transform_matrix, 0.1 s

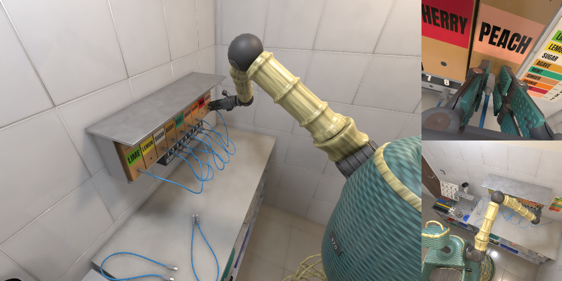R 621 -829 380, 87 -33 -37, -35 -93 0, 16. Base. Camera 502 318 919, 10 -81 -57, -99 -10 -2
matrix: 0.347 -0.355 0.868 0.621 -0.131 -0.935 -0.330 -0.829 0.929 0.000 -0.371 0.380; gripper: 0.016
base: 0.000 0.000 0.000

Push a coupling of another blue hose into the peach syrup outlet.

matrix: 0.348 -0.354 0.868 0.621 -0.131 -0.935 -0.329 -0.829 0.928 0.001 -0.372 0.380; gripper: 0.000
